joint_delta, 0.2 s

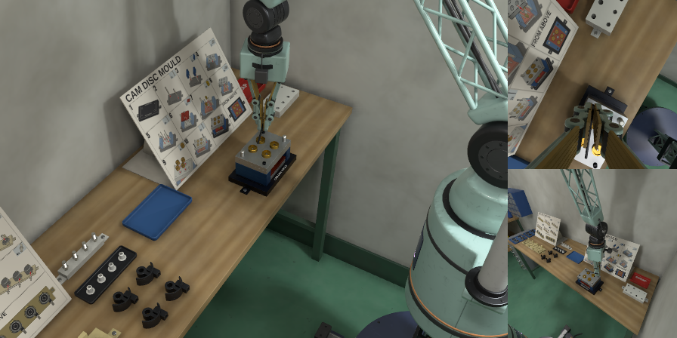R joints 11 38 122 -1 20 60, 657 -126 128, 0 -1 -100, -94 -34 0, 4. Torso joints 162. Camera 55 994 1122, 36 -64 -68, -87 -50 1

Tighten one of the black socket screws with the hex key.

R503501499520499664496
